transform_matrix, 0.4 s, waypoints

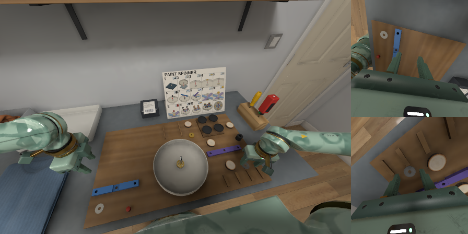R 268 -400 50, 0 0 -100, 34 94 0, 52. L 356 263 170, 0 -1 -100, 100 -1 0, 42. Base. Head -12 47. Camera 127 -16 603, 67 -14 -73, -20 -98 0
right matrix: -0.940 0.340 -0.004 0.268 0.340 0.940 0.004 -0.400 0.005 0.002 -1.000 0.050; gripper: 0.052
left matrix: 0.006 1.000 0.000 0.356 1.000 -0.006 -0.008 0.263 -0.008 0.000 -1.000 0.170; gripper: 0.042
base: 0.000 0.000 0.000
head: -0.204 0.822

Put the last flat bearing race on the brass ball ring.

right matrix: -0.940 0.340 -0.005 0.272 0.340 0.940 0.004 -0.401 0.006 0.002 -1.000 0.022
left matrix: 0.006 1.000 -0.001 0.356 1.000 -0.006 -0.008 0.263 -0.008 -0.001 -1.000 0.169
